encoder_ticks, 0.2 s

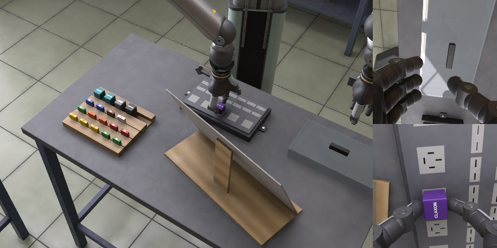R joints 93 22 -125 101 -56 -1 14, 468 -117 921, -4 1 -100, -89 46 4, 26, tips 0 -22 144, 23 86 142, 0 22 146, -23 86 142. L joints 106 34 -123 83 -71 17 -70, 588 278 1056, -6 3 -100, 89 -45 -7, 29, tips 0 24 145, 23 -23 147, 0 -23 147, -23 -23 147. Torso joints 880. Base. Camera 1553 -100 2075, -65 -8 -76, -11 99 -1
3101,2300,626,3193,1412,2032,2209,26,0,-22,144,23,86,142,0,22,146,-23,86,142,3250,2430,648,2987,1236,2243,1256,29,0,24,145,23,-23,147,0,-23,147,-23,-23,147,880,0,0,2048

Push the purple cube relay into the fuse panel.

3113,2308,635,3208,1400,2037,2219,31,0,-25,143,23,86,142,0,23,145,-23,86,142,3248,2430,648,2986,1237,2242,1256,30,0,25,145,23,-23,147,0,-23,147,-23,-23,147,880,0,0,2048
